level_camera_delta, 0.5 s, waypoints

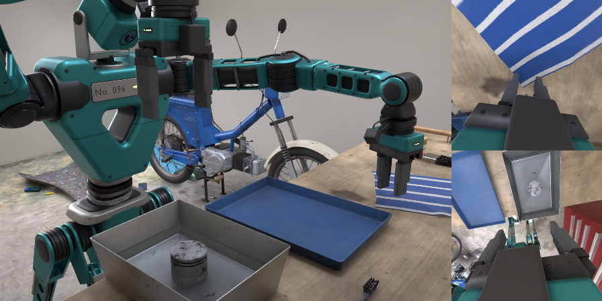R -72 123 599, 0 100 0, -66 0 -75, 94. L 354 343 804, 5 100 3, 46 0 -89, 34. Camera 386, 0 31 95, 100 0 0

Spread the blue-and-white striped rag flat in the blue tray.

L498531502498501504500
